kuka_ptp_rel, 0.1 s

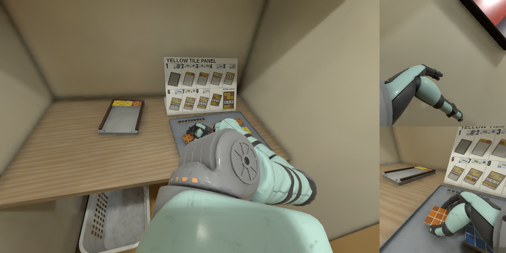R joints -49 23 50 106 103 -48 22, 118 -602 861, 57 32 -76, 49 -87 0, 29, tips 13 11 104, 13 68 105, 5 37 58. L joints -31 20 -2 130 34 19 58, 347 285 990, 79 -59 17, -55 -80 -25, 81, tips 13 10 103, 18 -89 104, 3 -89 105. Torso joints 267. Base. Head -78 41. Camera 58 -84 1401, 9 -74 -67, -97 -21 10

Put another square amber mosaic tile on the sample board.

R: PTP_REL {A1 0.29, A2 2.53, A3 -0.60, A4 1.17, A5 -3.56, A6 1.29, A7 5.50}
R: GRIP(13.8)
R: SET_middle({middle_x 0.0, middle_y 0.1, middle_z -1.7})
L: PTP_REL {A1 0.06, A2 -0.07, A3 -0.01, A4 0.00, A5 0.01, A6 -0.10, A7 -0.04}
